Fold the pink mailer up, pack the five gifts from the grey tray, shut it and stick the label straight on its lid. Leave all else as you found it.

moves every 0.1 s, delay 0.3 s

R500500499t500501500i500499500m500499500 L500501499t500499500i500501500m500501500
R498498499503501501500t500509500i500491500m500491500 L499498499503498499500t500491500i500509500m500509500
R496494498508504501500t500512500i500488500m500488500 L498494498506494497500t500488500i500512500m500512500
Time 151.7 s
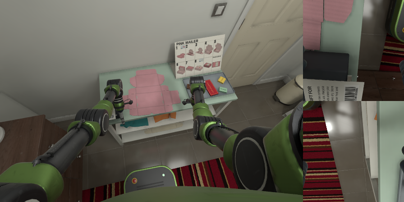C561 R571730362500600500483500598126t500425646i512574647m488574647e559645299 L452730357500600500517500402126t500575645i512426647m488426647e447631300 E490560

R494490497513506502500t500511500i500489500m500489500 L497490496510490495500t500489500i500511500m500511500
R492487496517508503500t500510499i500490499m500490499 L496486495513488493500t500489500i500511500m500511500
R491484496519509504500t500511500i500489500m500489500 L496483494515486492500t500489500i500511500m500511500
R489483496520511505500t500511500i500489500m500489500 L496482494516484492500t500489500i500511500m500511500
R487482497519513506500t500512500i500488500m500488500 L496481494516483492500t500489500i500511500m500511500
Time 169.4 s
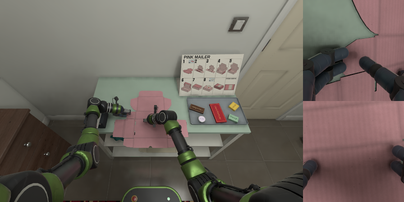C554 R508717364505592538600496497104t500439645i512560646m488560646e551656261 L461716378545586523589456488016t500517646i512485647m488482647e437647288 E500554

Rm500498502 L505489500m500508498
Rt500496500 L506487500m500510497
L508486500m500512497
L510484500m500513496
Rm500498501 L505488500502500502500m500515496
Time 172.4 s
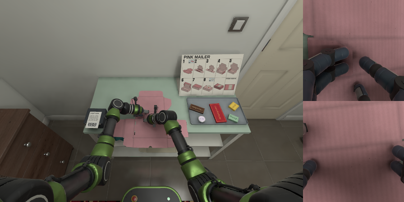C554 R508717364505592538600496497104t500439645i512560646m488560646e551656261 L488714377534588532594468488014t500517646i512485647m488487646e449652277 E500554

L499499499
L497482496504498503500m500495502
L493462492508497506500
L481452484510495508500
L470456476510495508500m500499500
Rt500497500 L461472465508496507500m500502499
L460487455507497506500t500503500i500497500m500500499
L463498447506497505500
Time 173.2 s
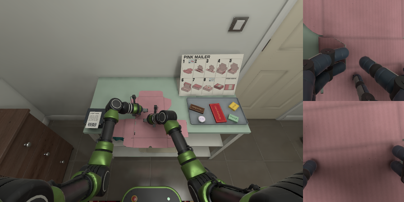C554 R508717364505592538600496497104t500439645i512560646m488560646e551656261 L485703374527587541596475489016t500517646i512485647m488482648e448655269 E500554

L469504442506497505500t500502500
L484510440507496506500
L500515438509496507500
Rm500499502 L513518437510496508500
L519519437510496508500
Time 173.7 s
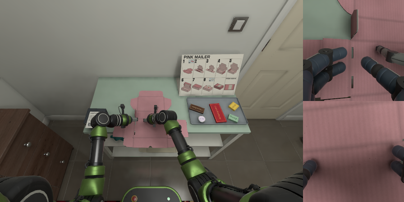C554 R508717365505592538600496497104t500439645i512560646m488560646e551656261 L470697355518584551598484492020t500519646i512482647m488482647e447658244 E500554

L521519437510495508500
L522521439509495507500
L527526446507497505500
Rm500499501 L533532455505498503500
L537540467
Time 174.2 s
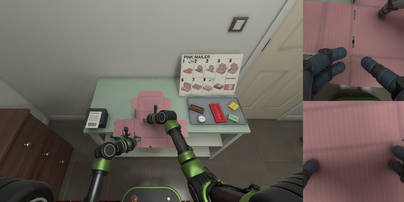C554 R508717365505592538600496497104t500439645i512560646m488560647e551656262 L475704329505578562600496497020t500519646i512482647m488482647e444653213 E500554

L537546479
Rm500499500 L528547501
L518540519
L508511525
L503480521
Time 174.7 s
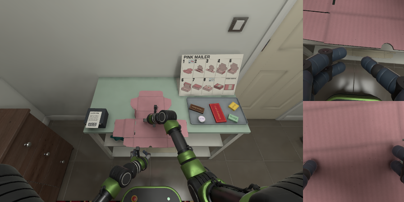C554 R508717365505592538600496497104t500439646i512560646m488560647e551656262 L488719314500574567600500500020t500519646i512482647m488482647e423648209 E500554

L501461522
L500457530
L501466544
L501479552
L501496556
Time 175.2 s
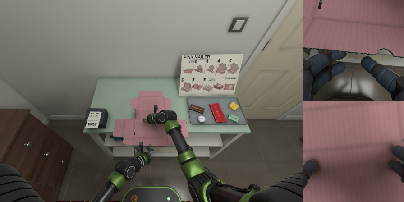C554 R508717365505592539600496497104t500439645i512560646m488560646e551656262 L491718322500575567600500500020t500519646i512482647m488482647e428652215 E500554

L501508553
L500510539
L500506519
Rm500499502 L499495493
Rt500499500 L499486476t500503501
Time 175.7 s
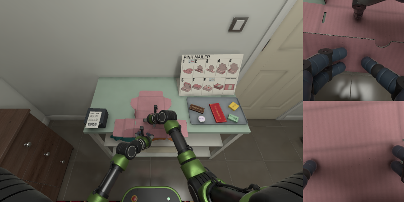C554 R508717365505592539600496497104t500439645i512560646m488560646e551656262 L491713341500575567600500500019t500519645i512483646m488482647e438656225 E500554

Rt500500501 L499486474t500503501
Lt500501500i500499500
Rm500498501 L500497494
Ri500499500m500499501
Rt500506501i500495501m500496501
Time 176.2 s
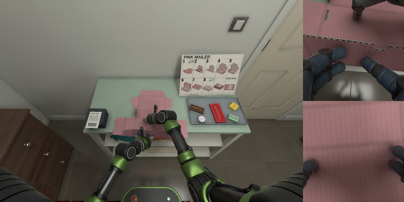C554 R508717365505592539600496497106t500437646i512560646m488561647e551656262 L491709337500574567600500499020t500520645i512482646m488482646e437655223 E500554

Rt500512501i500491501m500492501 Li500499501
Rt500516501i500488501m500488501 L496500499497502498500t500495500i500504500m500505500
Ri500492501 L489499496490504495500
Rt500511501i500499500m500489501 L483498493485505492500i500505500m500505500
Rt500507501i500504500m500491502 L480498492481506490500t500498500i500501501m500502500
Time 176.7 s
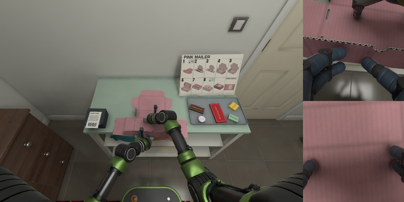C554 R507717365505592539600496497102t500439646i512554647m488562646e551656261 L491709336500574567600500500020t500519645i512482646m488482647e436655221 E500554

Rt500504501i500506500m500493502 L479498491480507490500t500493497i500504499m500505498
Rt500503501i500506500m500494502 L478497492480507489500t500484493i500511496m500512495
Rt500502501i500505499m500495501 L478498491480507489500t500478488i500517492m500518492
Rt500502501m500496501 L478498491480507489500t500484492i500513494m500514494
Rt500501501i500503499 L473499491480507490500t500492497i500507497m500508497
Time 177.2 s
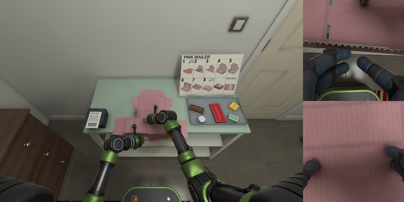C554 R507717365504592539600497497101t500440645i512553648m488562646e551656262 L484708333515586548599487493006t500512644i512489646m488489646e442656221 E500554

L466501491481507491500t500511506i500493504m500493504
Rm500498502 L456505493484505493500
Ri500501500m500498501 L447510495
Rt500501500 L452512506495501498500
Ri500501500 L470512522
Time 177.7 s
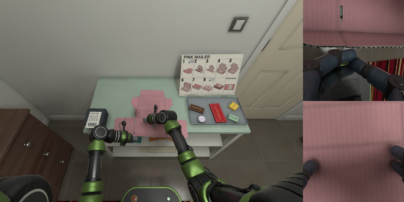C554 R507717365504592539600497497103t500439645i512558647m488561645e551656261 L473707328532592521595470489000t500505642i512494645m488494645e448657231 E500554

L490509539m500499500
L501506549
L509503549
L517502542i500499500
L528502529
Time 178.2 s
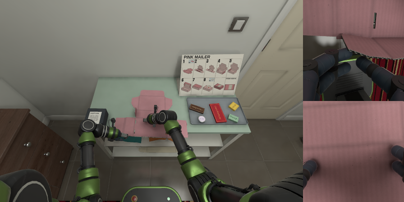C554 R508717365504592539600497497104t500439645i512559647m488561645e551656261 L460711335535592515593466490005t500512645i512490647m488489647e447658243 E500554

L537502515500500500500t500500501
L547502505t500505503
L555503497t500512505
L551503487t500509503
L539501480
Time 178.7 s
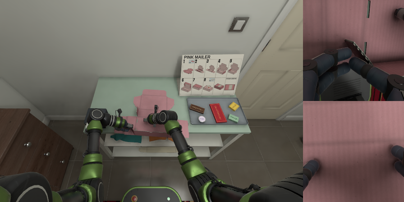C554 R508717365504592539600497497103t500442645i512559647m488565645e552656261 L469711349535592515593466489000t500505643i512489647m488489646e445657257 E500554

L524501479
L512501485t500501500
R502508494t500508501i500491500m500488502 L502499497t500498499
R502496494t500520501i500482500m500479502 L495495508t500497499
R509488496497498502500t500531499i500474500m500470502 L491487514t500497499
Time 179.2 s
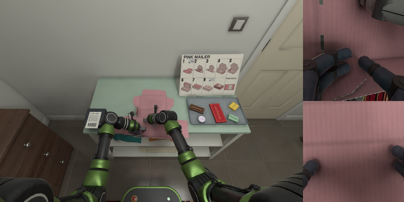C555 R508717365504592539600497497103t500441645i512559647m488564645e551656261 L485711343535593515594467490010t500515647i512489647m488489647e447658251 E500554

R523484501497497509500t500534497i500475498m500469500 L490478513
R536483506496495516500t500530492i500474495m500472496 L490469509
R543486506496495520500t500527491i500474494m500473494 L490465506
R544487507496494521500t500499503i500498502m500498501 L496469505502499503500t500508500i500491500m500491500
R544488508496495521500t500496506i500498504m500498503 L506480507505498509500t500517500i500483500m500483500
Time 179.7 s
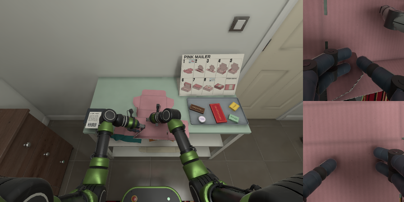C555 R512714363499593536600502499044t500472644i512532646m488534646e553657259 L484706346535592515593466490007t500512646i512489647m488489646e447658251 E500554

R546490510495495521500t500493506 L515491508508496514500t500524500i500476500m500476500
R548493513495495521500t500500502i500497501m500497501 L520497509510495516500t500527500i500473500m500473500
R549501519496496517500t500503501i500495500m500495500 L521498509510495517500t500528500i500472500m500472500
R547512526498497510500t500503500m500495500 L521499510511495517500t500526500i500473500m500473500
R537517525t500507497i500493498m500494498 L520504510510495516500
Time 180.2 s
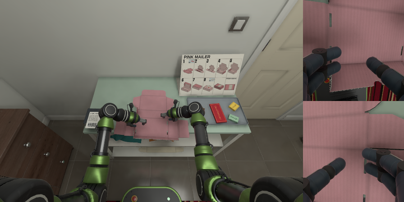C555 R529708367468590528595532506023t500480645i512519647m488522647e558656264 L484696349525595521597476491043t500531646i512471647m488471647e447658253 E500554

R522514517500500501500t500517492i500486494m500487495 L518514511510496515500i500490499
Rt500499500i500501500m500499500 L513528511507497511500
Rt500495503i500504502 L507542511
L502548509502499502500
L500546507
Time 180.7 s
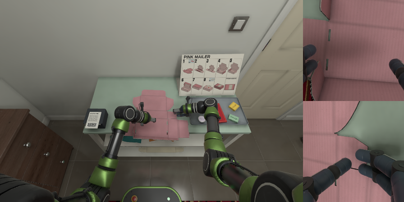C555 R544712375455586525589544508001t500492641i512509644m488511644e566650280 L492698354500594535600501496102t500560646i512441647m488441647e449658252 E500554

L500540504
R500500499i500501500 L500533502
L500525500
hold
hold
